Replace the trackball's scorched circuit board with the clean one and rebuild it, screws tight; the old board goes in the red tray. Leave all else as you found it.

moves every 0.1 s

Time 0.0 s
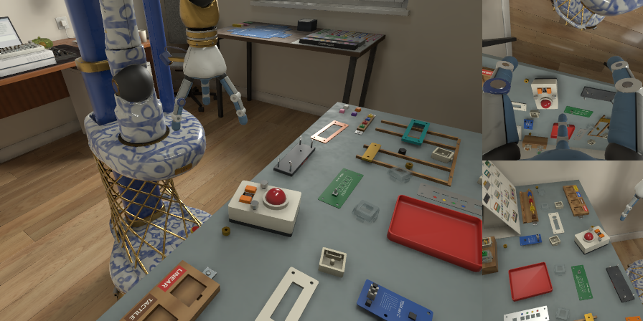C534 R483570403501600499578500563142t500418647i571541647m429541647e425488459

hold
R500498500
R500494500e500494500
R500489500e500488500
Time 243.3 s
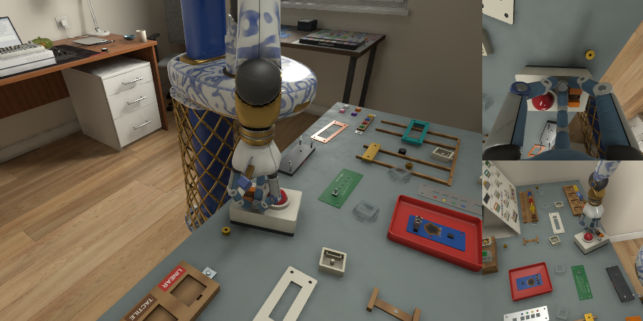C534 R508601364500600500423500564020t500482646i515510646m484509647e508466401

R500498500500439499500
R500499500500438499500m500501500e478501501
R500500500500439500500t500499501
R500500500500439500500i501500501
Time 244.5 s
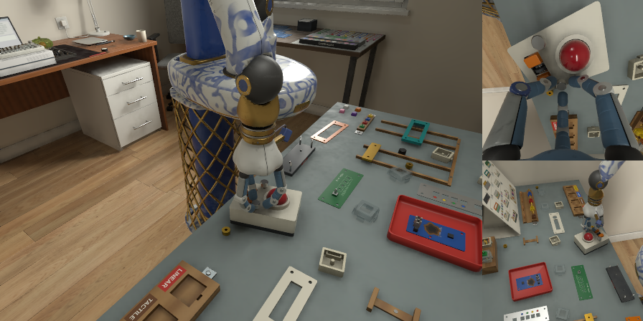C534 R508601364500600499543500410022t500481647i517510647m484510647e482471402

R500500500501439499500
R500500500501439499500
R500500500500438499500e479512502
R500502501500438500500i501499500
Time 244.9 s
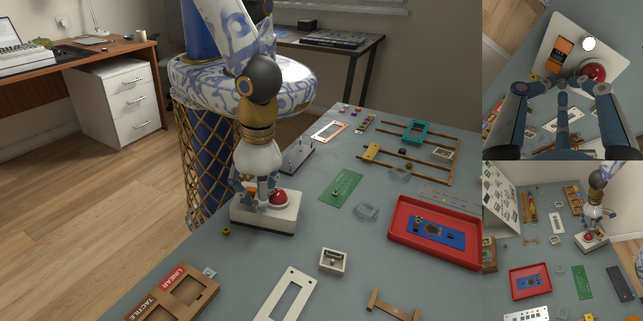C534 R508601364500600500597500477022t500481647i516510647m484510647e472475402

R501503500500439500500e482515500
R501503500500451500500
R500502500500475499500
hold
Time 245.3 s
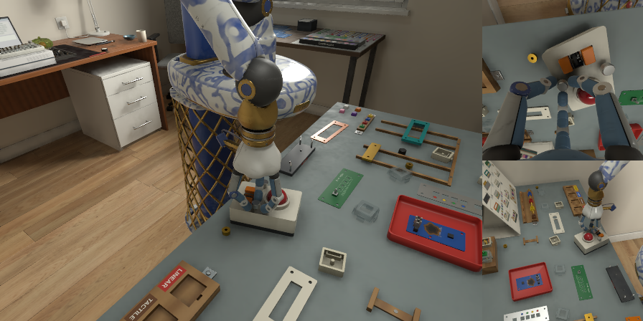C534 R508602364500600500595500532022t500481647i516509647m484510647e467480402

R500500500500500500500
hold
Rt500506500i495497500m504497500
hold
Rt500506500i495497500m504497500
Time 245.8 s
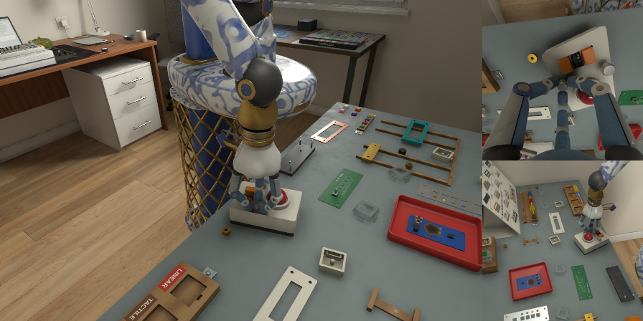C534 R508602364500600500595500532017t500484647i514508647m486508647e467480402

Rt500500499i499500499m505497500
hold
Rt500506497i494497497m503498498
Rt500511496i488493494m508496495
Rt500514495i485491493m511494493
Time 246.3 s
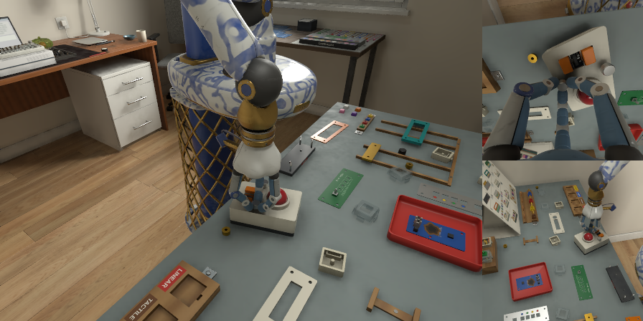C534 R508602364500600500595500532013t500485647i513508647m489507646e467480402

R501499500500513500500t500512495
R501499500500537500500
R501500500500555501500e515489498
R500499500500562501500t500513494i486490492m512493493
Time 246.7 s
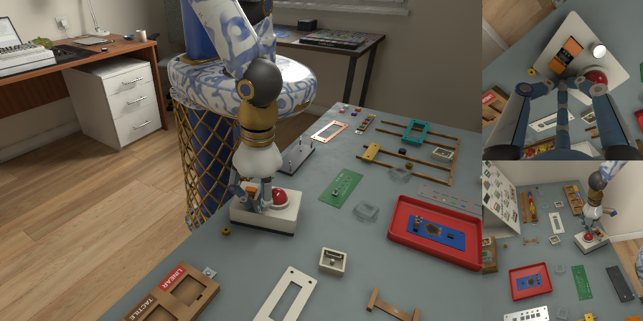C534 R508602364500600500599500487012t500485647i512508647m489506646e471477402

R500499500500562500500t500514493i485489490m514492491
R501500500499562500500t500516492i483488489m515491490e520489498
R501500500500563501500
R501499501500563501500i484488490
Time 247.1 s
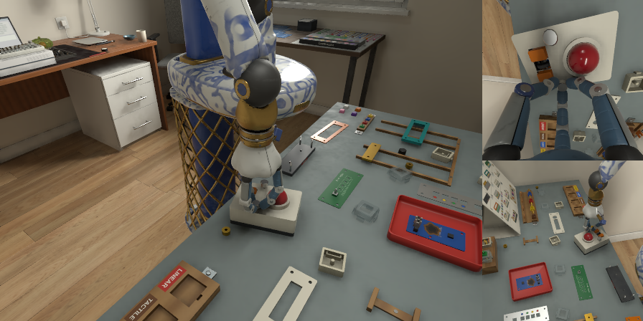C534 R508602364500600500541500409012t500485647i512508647m489506646e479473401

R501499500500563501500
R501499500500562501500e522492499
R501499500499562501500
R502499500499562501500
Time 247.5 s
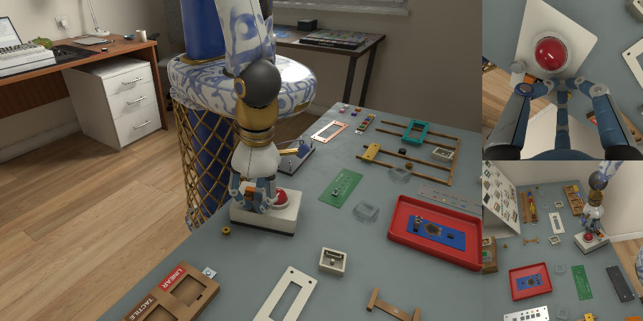C534 R507602364500600500465500406012t500485647i512508647m489506646e488469401

R502499499499563500500
R501499499500563500500i485486490m516491490e519496499
R501499499500562501500
R501499499500562501500
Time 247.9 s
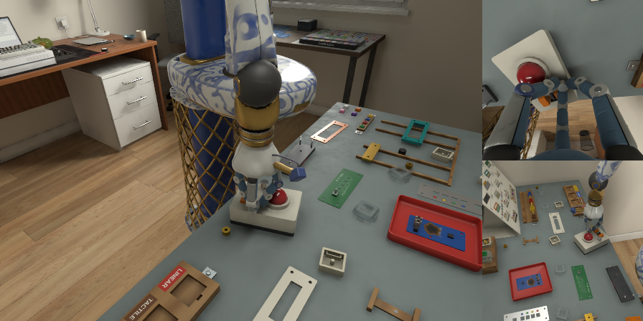C534 R508602364500600501402500481012t500486647i512508647m488507646e498467400

R501499499499562501500e519498500
R501499498499562501500
R501499498499563501500
R500499498500563501500i486485490
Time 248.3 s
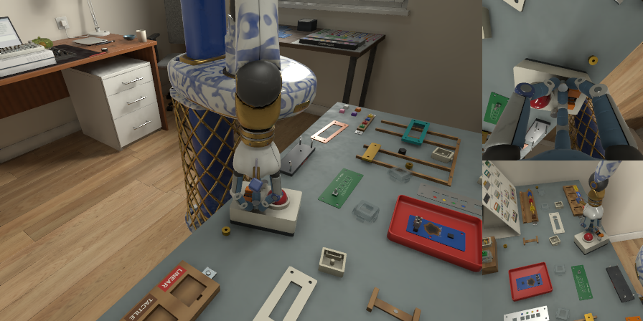C534 R508602364500600500424500565012t500486647i512509647m488507646e506466400

R500499498500549500500
R500499498499525500500
hold
hold
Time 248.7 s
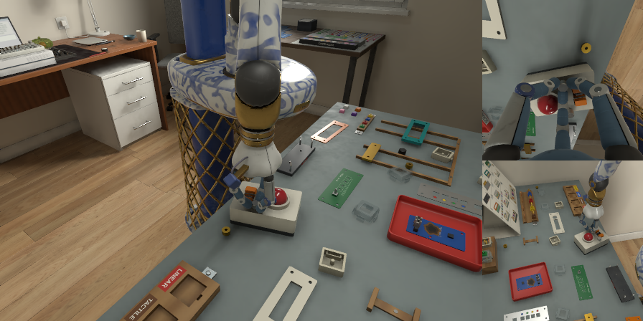C534 R508602364500600500449500586012t500486647i512509647m488507646e510466400

Rt500511495i488489492m513492492
Rt500504499i496496498m504497498
Rt500499500i501500500m499500500
Rt500499500i501500500m499500500
Rt500498500i502500500m499500500
Rt500497499m499500499
Rt500496500i503501500m498501499
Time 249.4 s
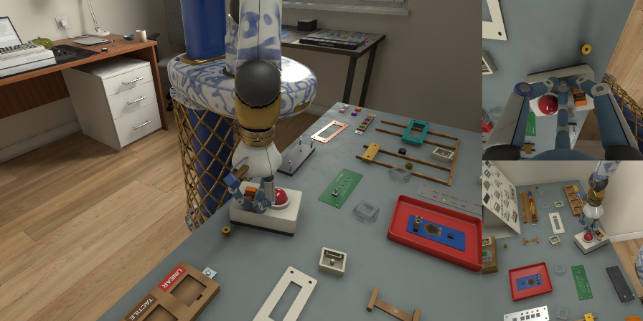C534 R508602364500600499449501586018t500484647i514510648m485509647e510466400

Rt500497500m498501499
Rm498501499
Rm499500500
R500500500501496500500i500500499
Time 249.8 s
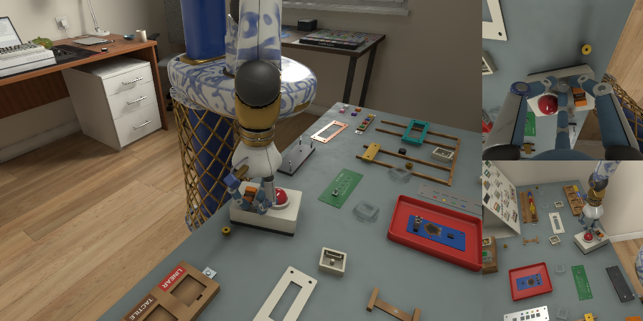C534 R508602364500600500449500586023t500481647i517511648m483510646e510466400

R500498500501475500500i500499499
R500497500500452500500e483497502
R500497501500441499500
R500498500500439499500
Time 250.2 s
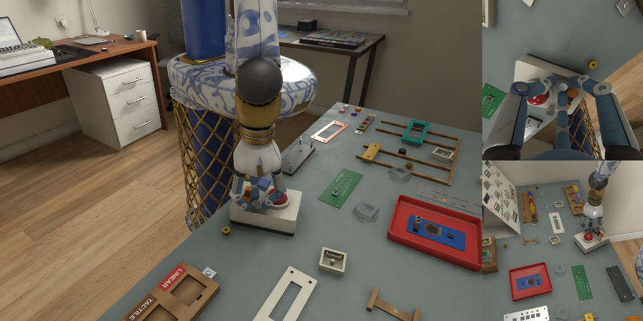C534 R508601364500600500406500535022t500481647i517510647m483510646e505466401

R500500500500439499500
R500500500500438499500
R500500500500438499500e477503501
R500500500500439500500
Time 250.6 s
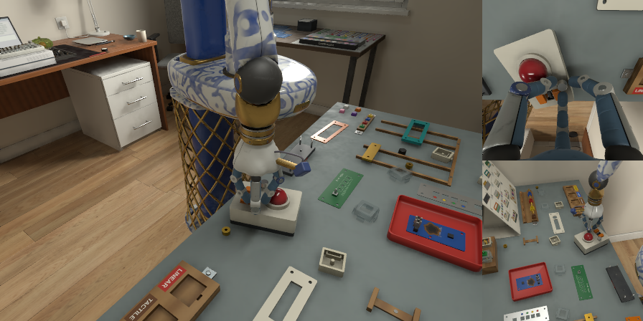C534 R508601364500600500409500458022t500481647i517510647m483510646e496467401

R500500500500438500500
R501500501501438499500e475506501
R500500500501439499500
R500500500500439499500
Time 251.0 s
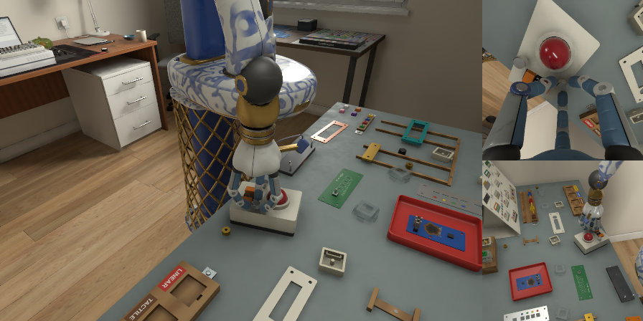C534 R508601364500600500488500401022t500481647i517510647m483510646e487469401

R501500500500438499500e476509501
R501500500500439499500
R499500500500439500500
R500500500500438500500e477512502
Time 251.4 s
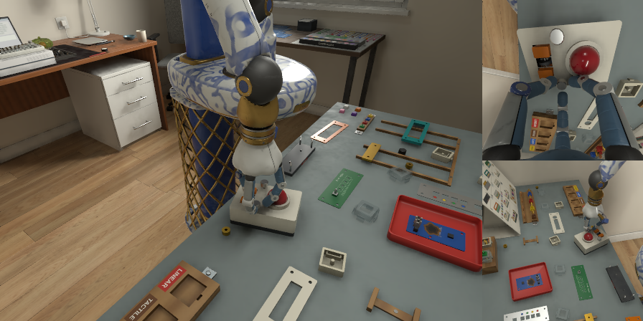C534 R508601364500600500570500429022t500481647i516510647m483510646e478472402

R501500501500438500500
R500501501501439499500i501499500
R501503501501439500500i503499500e481515500
R500503500500442500500
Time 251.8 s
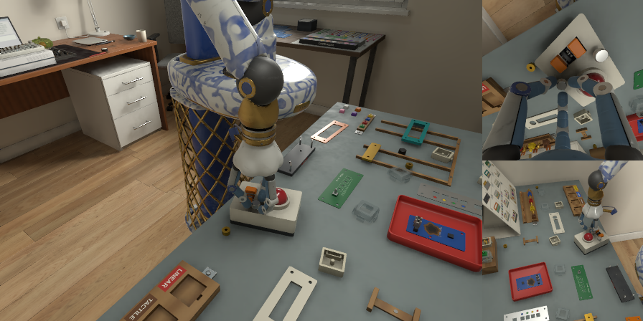C534 R508601364500600500600500510022t500481647i516510646m483510646e469478402

R500502500500464500500i501500500
R500501500500486500500
hold
hold
Rt500504499i498499500m502499500
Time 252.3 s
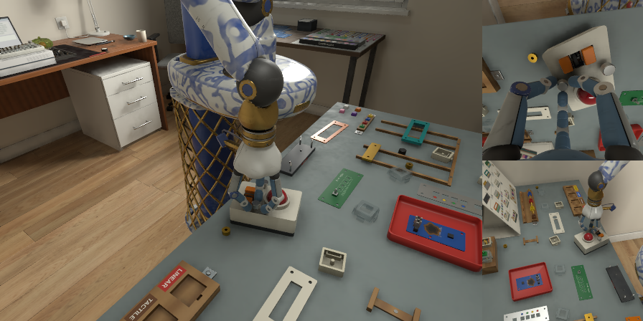C534 R508602364500600500595500532023t500481647i517510646m483510646e467480402

Rt500506499i496498500m504498500
hold
Rt500500499i496498500m504498500
Rt500499500i501500500m504497500
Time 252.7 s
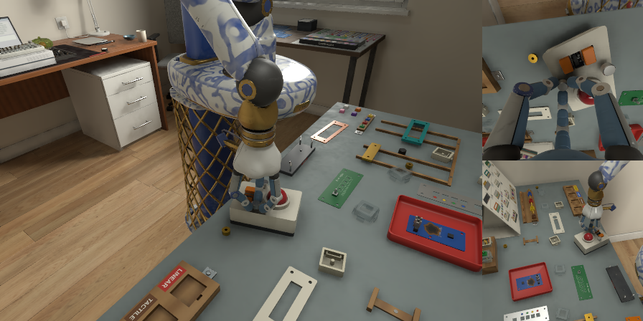C534 R508602364500600500595500531016t500484647i514509647m487508646e467480402

Ri501500500m504497500
Rm504497500
Rt500505498i493496497m505498497
R500500501t500509496i489494495m509495495
Rt500508497i490495496m507496495
R500500500500504500500t500508496i490494495m509495494
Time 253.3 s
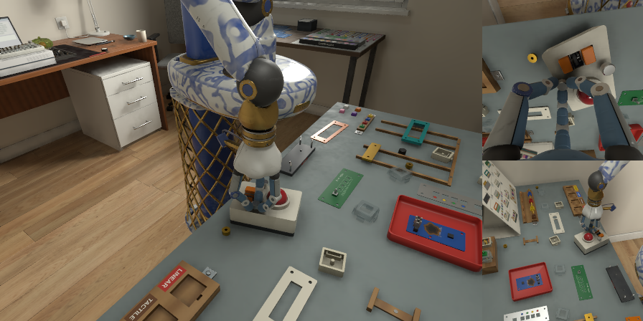C534 R508602364500600500595500531013t500484647i513508646m489506646e467480402

R500500500500525500500t500509495i489493494m511494493
R500500500500547500500t500509496e511491499
R500499501500559500500t500509496
R500499501500561501500t500511495i487493493m512493493
